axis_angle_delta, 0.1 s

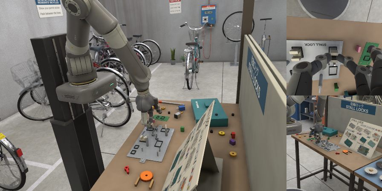R 387 80 50, 1 15 -99, -14 98 15, 11, tips 0 -19 176, 30 96 176, 0 16 178, -30 103 173. Base. Camera 857 -758 599, -47 80 -38, 88 47 -10

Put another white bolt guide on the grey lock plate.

position: -0.1 -0.2 -0.2; rotation: 0.45 -0.03 -0.89 1.1; gripper: 0.0; thumb: 0.0 0.5 -0.2; index: 0.0 0.0 0.0; middle: 0.0 -1.0 -0.4; ring: 0.0 0.6 -0.4
base: 0.0 0.0 0.0
